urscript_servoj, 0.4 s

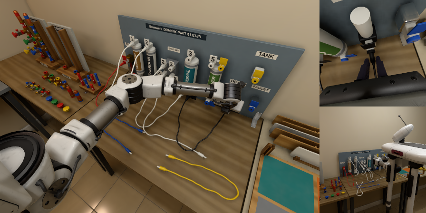R joints -12 89 93 77 -59 -74 -71, 900 -271 109, 53 0 -85, 1 -100 1, 19. Torso joints 670. Base. Camera 294 -296 684, 57 39 -72, 54 -84 -4
servoj([-0.2098, 1.5487, 1.6271, 1.3475, -1.0369, -1.2922, -1.2365])
rq_move(210)
set_torso([0.670])
set_base([0.000, 0.000, 0.0000])

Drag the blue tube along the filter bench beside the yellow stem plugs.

servoj([-0.2665, 1.5764, 1.5959, 1.4490, -1.0606, -1.3468, -1.2564])
set_base([0.000, 0.000, 0.0001])
